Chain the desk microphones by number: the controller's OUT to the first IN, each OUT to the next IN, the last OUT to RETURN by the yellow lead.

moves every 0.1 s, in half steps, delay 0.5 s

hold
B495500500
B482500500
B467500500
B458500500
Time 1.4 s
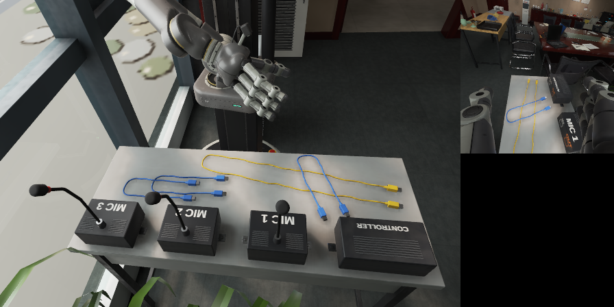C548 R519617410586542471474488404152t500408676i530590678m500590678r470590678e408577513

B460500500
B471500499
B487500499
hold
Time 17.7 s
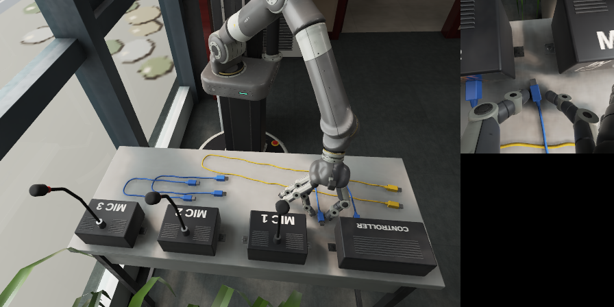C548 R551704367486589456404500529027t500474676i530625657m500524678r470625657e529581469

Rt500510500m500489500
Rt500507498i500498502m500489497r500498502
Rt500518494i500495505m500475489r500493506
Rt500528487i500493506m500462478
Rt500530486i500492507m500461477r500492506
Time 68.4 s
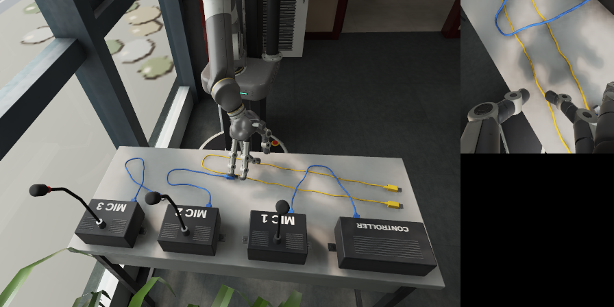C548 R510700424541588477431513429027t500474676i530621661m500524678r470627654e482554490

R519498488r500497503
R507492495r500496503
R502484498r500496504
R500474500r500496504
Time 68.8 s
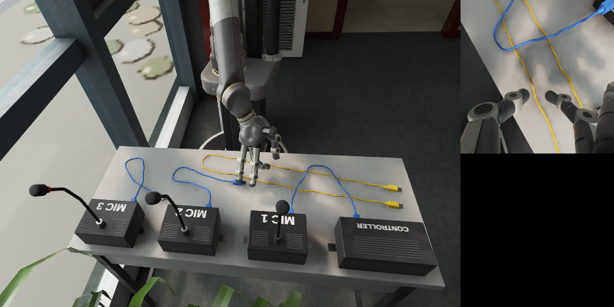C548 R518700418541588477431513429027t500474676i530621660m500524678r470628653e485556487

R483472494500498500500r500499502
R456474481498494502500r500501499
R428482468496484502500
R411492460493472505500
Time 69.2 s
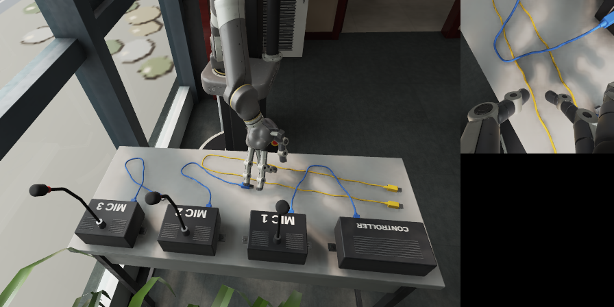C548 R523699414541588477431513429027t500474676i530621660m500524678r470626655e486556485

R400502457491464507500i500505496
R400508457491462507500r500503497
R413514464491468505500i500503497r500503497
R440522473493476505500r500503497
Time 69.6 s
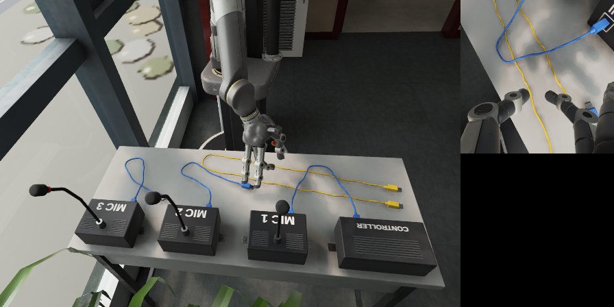C548 R518694412541588477433513427027t500474676i530621660m500524678r470624657e485555489

R468520486494486505500r500503497
Rr500503497
R498500500
R500498500500500500500r500505496
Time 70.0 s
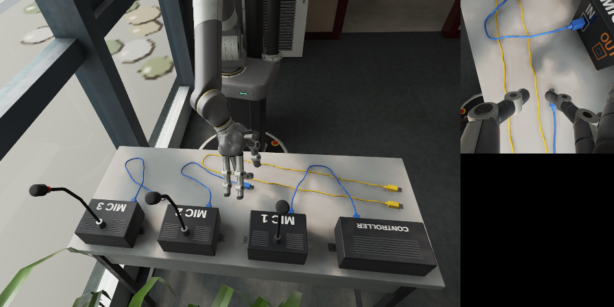C548 R498693403542589482453505412027t500474676i530624657m500524678r470619662e478558481

hold
hold
R512518497500512500500r500505496
R519536494500522500500r500505496
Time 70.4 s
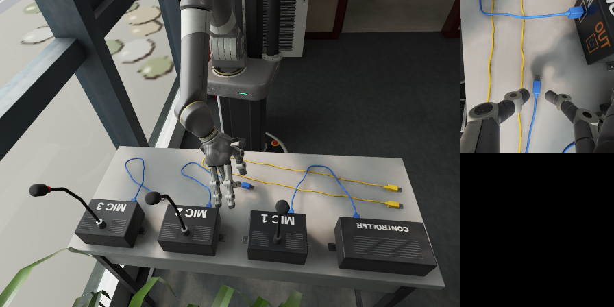C548 R489697399542589484464500407027t500474676i530625657m500524678r470616664e474562475

R516540496500516500500
R506530499
R502518500r500502498
hold
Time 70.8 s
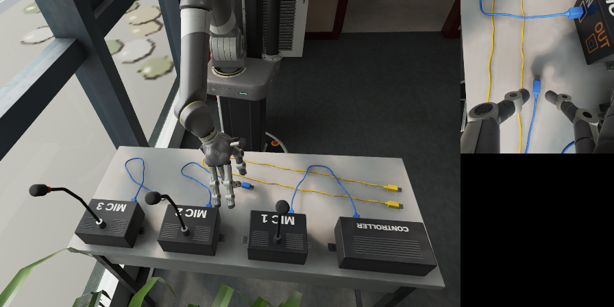C548 R489697399542589484464500407027t500474676i530625657m500524678r470620661e474562475

hold
Rt500507500m500492500r500502498
Rt500504499i500499501m500492498
R500502500t500516495i500494505m500475490r500499501
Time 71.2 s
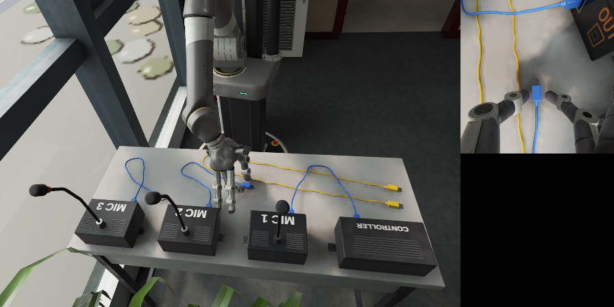C548 R492705398541589480454500411027t500474675i530625656m500524678r470623659e474564471

Rt500527488i500493506m500462479r500495504
Rt500529487i500493506m500462478r500492507
Rt500528487i500492506r500491507
Rt500523490i500492506m500469484r500492506
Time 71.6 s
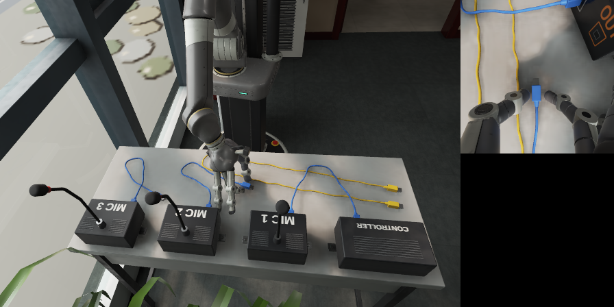C548 R492705398541589480454501411022t500476675i530625656m500521678r470623659e474564471

Rt500521491i500492506m500470485r500492505
Rt500518493i500492505m500474488r500493505
Rt500521491i500492505m500470485r500493504
Rt500524488i500492505m500466481r500493504
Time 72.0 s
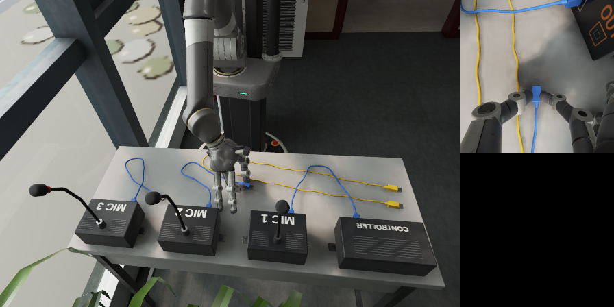C548 R492705398541589480454500411010t500481674i530618663m500514675r470616664e474564471

Rt500527487i500492504m500462478r500496503
Rr500493504
R502498500498500500500i500496502r500494504
R502490500490500503500i500496502r500498501
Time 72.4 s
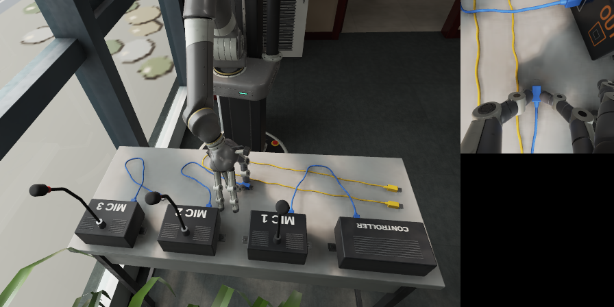C548 R492705398540589479454500411010t500481675i530608670m500514676r470611668e474564471

R504476502484500504500
R506460499482500504500t500525488i500497501m500464480
R511454495482510504500t500520491i500496502m500471486r500504498
R521462490484530500500t500515494i500494502m500479491r500502499e522474548
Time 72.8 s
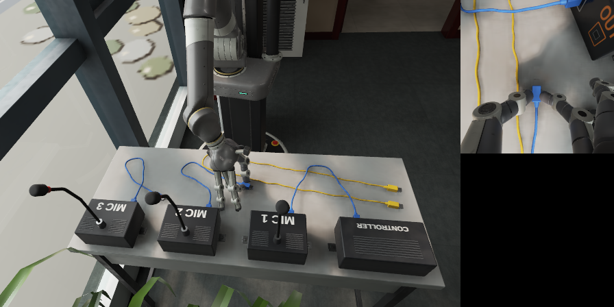C548 R492705398540589478454499411010t500481674i530599675m500514675r470608671e474564472

R527474489489542495500t500513495i500496502m500482492r500503498
R529486487495544493500t500516494i500499500m500477490r500502499
R526492485499546492500t500520491i500502499m500471486r500502498
R529494487503548490500t500523489i500503499m500467482r500503498
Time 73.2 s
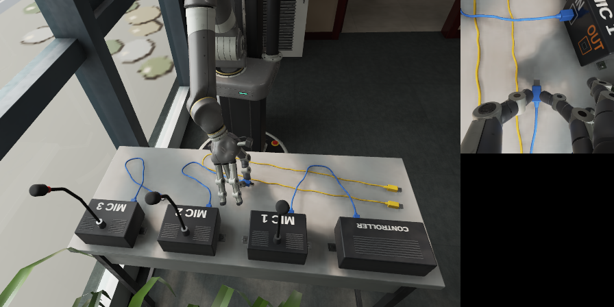C548 R493698398537587467454487412010t500481674i530595676m500514676r470602674e474560478

R531496486505544489500t500526487m500464479
R524498485505534491500t500528486m500462477r500497501
R517502490505526493500r500498501e493504491
R513502492506520495500i500500499r500498501e468506488
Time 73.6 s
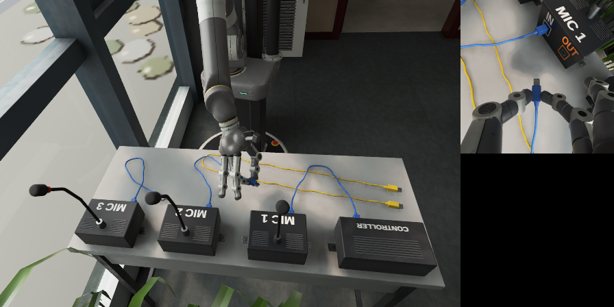C548 R498693395527584452429484432011t500481675i530591678m500514676r470605672e478556486

R511500489504520496500r500496502e454510485
R514500484505524493500e456514481
R520504478509538491500t500524489i500499500m500466482r500496502
R519510474513548490500t500522490i500499501m500469484r500496502
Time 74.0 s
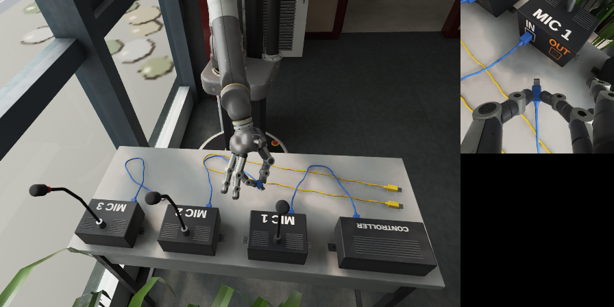C548 R504693392518584449411492456010t500481675i530594677m500514676r470604672e482556486

R517514470511550491500t500524488i500500501m500465480
R507514471509546493500t500527486i500501500m500461477r500497501
R501512478507536495500
R500508484504524498500r500498501
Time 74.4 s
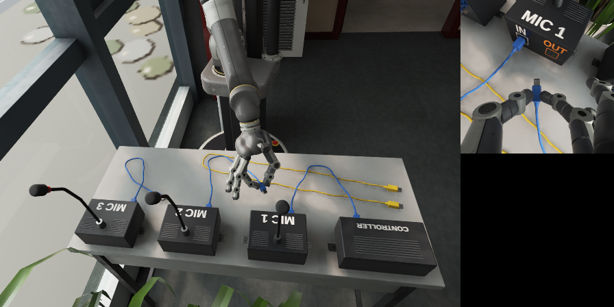C548 R507694389512586450404498473010t500481675i530594676m500514676r470601674e474558483

R499502492500512500500r500498501
Rt500526487m500463478
Rt500521490i500498501m500470484r500497501
Rt500516494i500494502m500477490r500495502
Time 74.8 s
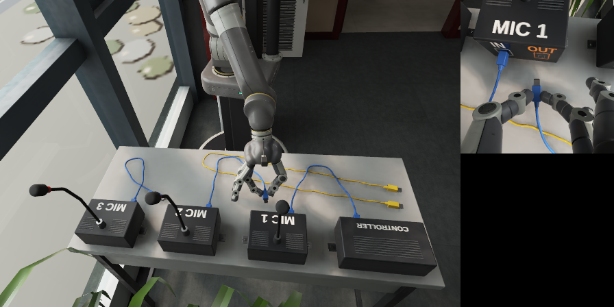C548 R509697383501589455401505509010t500481675i530594677m500514676r470597676e475562474

R502500496t500511496i500496502m500484494
R498502486500500502500i500499500r500498500
R497502478i500503499m500483493r500501499
R497500472
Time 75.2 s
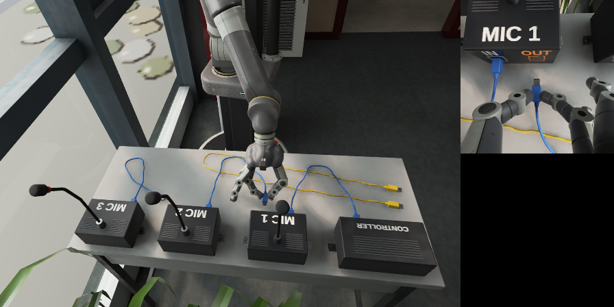C548 R509697382497590456402505517010t500481675i530594677m500514676r470595676e477564472

R495498470498502500500
R495500474i500502499r500502499
R498500480
R498498484
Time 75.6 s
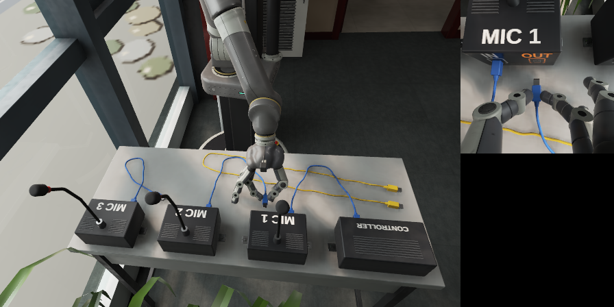C548 R509698380497590456402505517011t500480675i530590678m500515677r470591678e477565471

R499500488
R499500488
R499498490
R497498492
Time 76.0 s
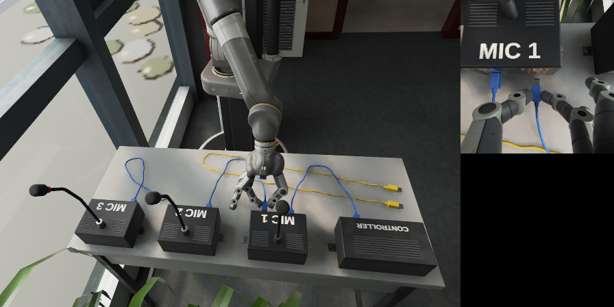C548 R508698374496590456402505518011t500480675i530593677m500515677r470593677e476567467

R497500494t500513495m500481492r500501500
R499502494t500516493m500477489
Rt500520491m500472486
Rt500522490m500468483
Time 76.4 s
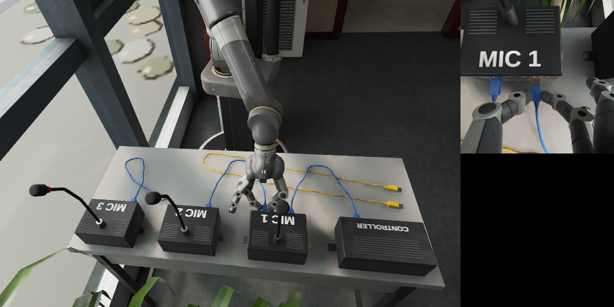C548 R508698371496589456402504518011t500480675i530594676m500515677r470594676e475569465

Rt500525488m500465480
R497500494t500527486m500461476
R497500490
R496502486m500461477
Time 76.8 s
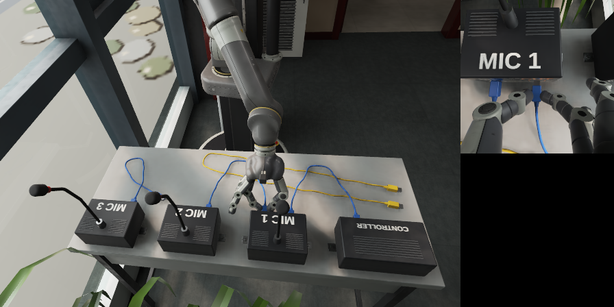C548 R508698370496590456402505518010t500481675i530594676m500515676r470595676e475569465

R496504482
R496504480
R496504480
R496506482
hold
